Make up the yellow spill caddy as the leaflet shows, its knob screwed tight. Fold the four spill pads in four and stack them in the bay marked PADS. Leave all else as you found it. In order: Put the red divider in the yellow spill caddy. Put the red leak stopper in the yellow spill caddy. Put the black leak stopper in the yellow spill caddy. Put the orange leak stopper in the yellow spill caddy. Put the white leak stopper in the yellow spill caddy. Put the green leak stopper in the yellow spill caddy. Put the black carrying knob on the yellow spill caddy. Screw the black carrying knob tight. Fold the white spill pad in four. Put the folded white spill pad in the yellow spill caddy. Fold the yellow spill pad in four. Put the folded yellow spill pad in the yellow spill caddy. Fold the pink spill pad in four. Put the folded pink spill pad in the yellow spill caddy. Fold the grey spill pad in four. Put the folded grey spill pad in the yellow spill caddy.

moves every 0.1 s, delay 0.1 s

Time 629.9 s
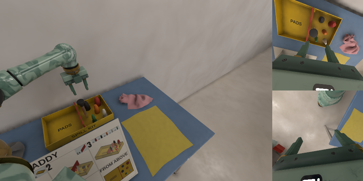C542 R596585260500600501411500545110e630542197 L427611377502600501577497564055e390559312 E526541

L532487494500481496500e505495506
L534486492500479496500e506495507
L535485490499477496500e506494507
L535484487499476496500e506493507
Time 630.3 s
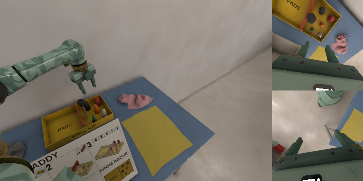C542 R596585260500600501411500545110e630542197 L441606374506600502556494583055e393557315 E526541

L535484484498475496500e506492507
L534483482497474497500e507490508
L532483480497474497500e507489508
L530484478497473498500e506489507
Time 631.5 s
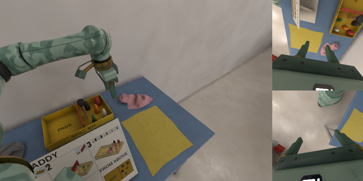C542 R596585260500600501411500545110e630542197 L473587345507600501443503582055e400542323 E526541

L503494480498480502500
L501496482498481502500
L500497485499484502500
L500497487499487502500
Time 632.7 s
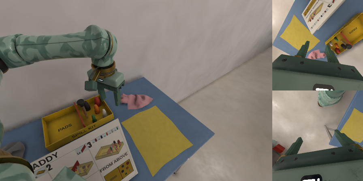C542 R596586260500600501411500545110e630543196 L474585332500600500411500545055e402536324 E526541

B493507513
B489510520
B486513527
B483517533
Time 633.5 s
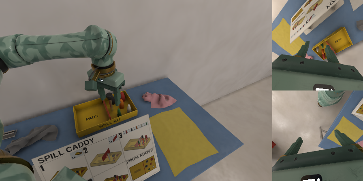C542 R596586260500600501411500545110e631542194 L474585332500600500411500545055e406536326 E526541

B468528558
B467530561
B465531564
B464532566
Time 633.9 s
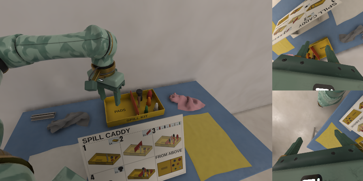C542 R596586260500600501411500545110e631543194 L474585332500600500411500545055e407536327 E526541

B463533568
B462533569
B462533569
B463533568
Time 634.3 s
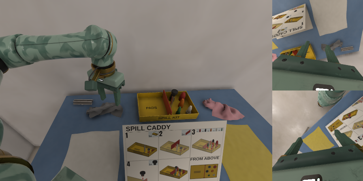C542 R596586260500600501411500545110e632542194 L474585331500600500411500545055e407536327 E526541

B463533568
B464532566
B466530563
B467529560
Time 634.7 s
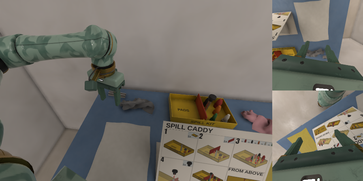C542 R596586260500600501411500545110e632543194 L475585331500600500411500545055e407536327 E526541

B469528556
L501499499 B472526552
B475523547
B477521542
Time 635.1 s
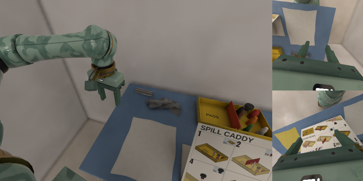C542 R596585260500600501411500545110e631543195 L475584331500600500411500545055e406536327 E526541

B481518536
B484515530
B488512523
B491508517
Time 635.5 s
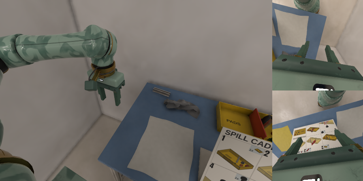C542 R596585260500600501411500545110e631543196 L475584332500600500411500545055e404536326 E526541

B494505511
hold
hold
hold
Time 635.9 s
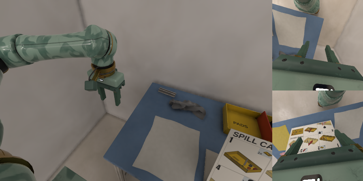C542 R596586260500600501411500545110e630543197 L475584332500600500411500545055e402536325 E526541

hold
hold
hold
E490507
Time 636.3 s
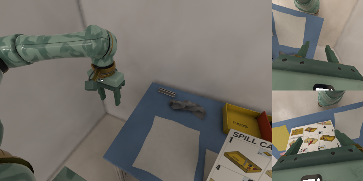C542 R596586260500600501411500545110e630543197 L475584332500600500411500545055e402536324 E526541

E465522
E435541
E414553
E413554
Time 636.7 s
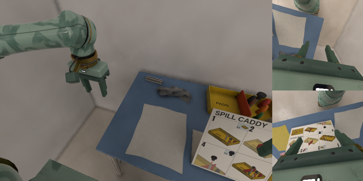C548 R589584277500600501404500529110e633540221 L458582328500600500404500529055e388533308 E516547

E434540
hold
hold
hold
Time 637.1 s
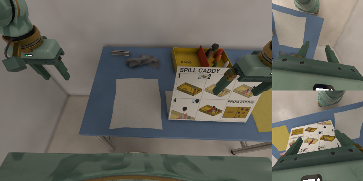C557 R573581303500600501400500502110e631537260 L433579316500600500400500502055e371530278 E500557

hold
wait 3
R500502500 L500502500
R500508500e500508501 L500508500e500506500
R500515500e501517501 L500515500e499513501
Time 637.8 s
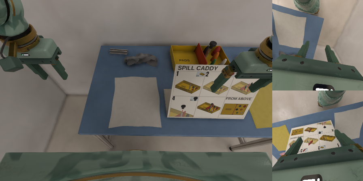C558 R573581304500600501400500501110e631537262 L432580315500600500400500501055e370531277 E500557

R500521500e500523502 L500521500e499520502
R500525500e501525501 L500525500e499522502
R500528500e501525501 L500528500e499524502
R500526499e501524501 L500526500e499524502
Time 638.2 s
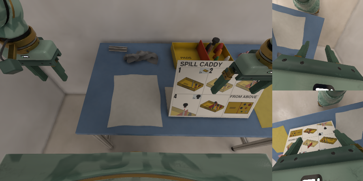C558 R572581302500600501400500501110e631538260 L432580314500600500400500501055e370530276 E500557

R500522500e501523502 L500523499e499522502
R500521500e501523502 L500521499e499521502
R500522500e501523502 L500521500e499522502
R500522499e501524502 L500522500e499523503
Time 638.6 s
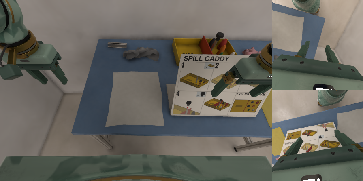C558 R573582300500600501400500501110e632538259 L432581311500600500400500501055e370530275 E500557

R500520499e501523502 L500521500e499522503
R500516499e501522503 L500516499e499519502
R500510499e500515502 L500509499e498513502
R500503499e500506501
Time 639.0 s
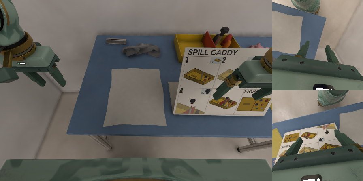C558 R572581297500600501400500501110e632538257 L432580308500600500400500501055e369529273 E500557

hold
hold
hold
hold
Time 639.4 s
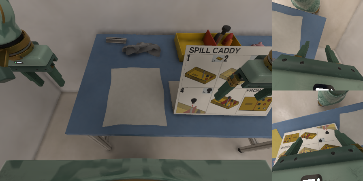C558 R572580296500600501400500501110e632538256 L432579308500600500400500501055e369529273 E500557

R494504500500500500460 L505504498500500500482
R486508500500500500460 L511509495
R479512500500500500460 L517514494
R473515500500500500466 L522517494
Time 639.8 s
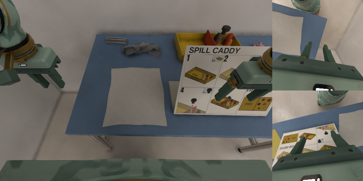C558 R570582297500600501400500501071e631539260 L435581307500600500400500501037e370529275 E500557

R469517500 L525519493
R466519500 L527521491500501499500
R464519500 L529522490
R464519500500501500500 L529522491
